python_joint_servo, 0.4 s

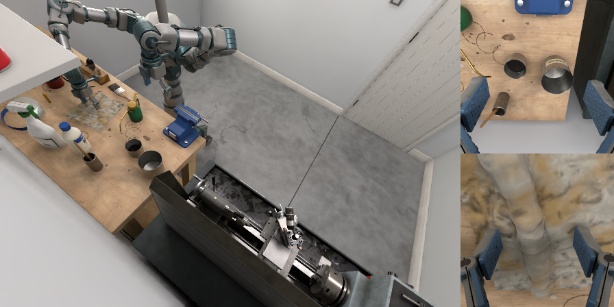R joints 119 19 -122 92 113 -68 50, 517 -70 911, 0 -1 -100, -21 98 -1, 75. L joints -7 134 32 88 134 -103 21, 411 381 1232, 0 0 -100, 0 100 0, 96. Torso joints 295. Base. Camera 811 923 1837, -50 -22 -84, -59 80 15
right.servo_j([2.071, 0.332, -2.125, 1.605, 1.980, -1.184, 0.874])
right.gripper.move(0.075)
left.servo_j([-0.117, 2.342, 0.558, 1.542, 2.338, -1.792, 0.366])
left.gripper.move(0.096)
torso.move(0.295)
base.move(0.000, 0.000, 0.000)

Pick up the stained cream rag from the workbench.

right.servo_j([2.053, 0.327, -2.131, 1.604, 1.964, -1.170, 0.881])
